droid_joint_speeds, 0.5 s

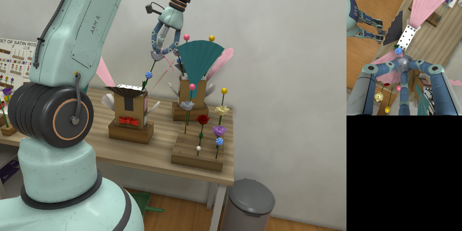R joints 50 26 72 21 90 -23, 380 -335 336, 6 34 -94, 87 -47 -11, 26, tips 0 -22 146, 18 10 145, -17 10 145. Torso joints 273. Base. Camera -524 -73 570, 83 -31 -47, -31 -95 7

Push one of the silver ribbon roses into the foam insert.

[-0.02, 0.00, 0.09, 0.01, -0.08, -0.06, 0.87, 0.000, 0.003, 0.000, -0.004, -0.001, -0.002, 0.001, -0.002, -0.002, 0.000, 0.000, 0.000, 0.000]
